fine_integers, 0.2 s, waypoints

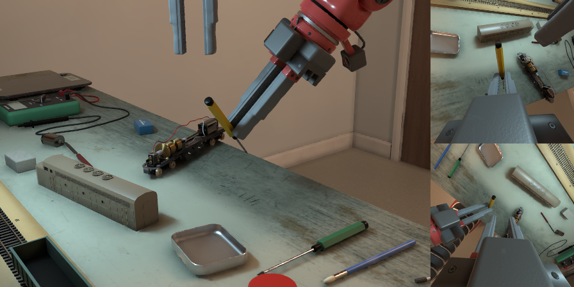R 630 -110 1042, 0 0 -100, 64 -77 0, 26. L 590 -76 940, 50 -38 -78, -13 -92 37, 10. Camera 991 447 1140, -54 -78 -32, -82 58 -3
62951,-11014,104237,-29481,-10751,55,2645,58963,-7640,93987,26353,-419,7466,1039

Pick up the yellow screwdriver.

62959,-11004,104236,-29480,-10751,49,2645,59812,-8249,94151,25330,-2607,9269,33
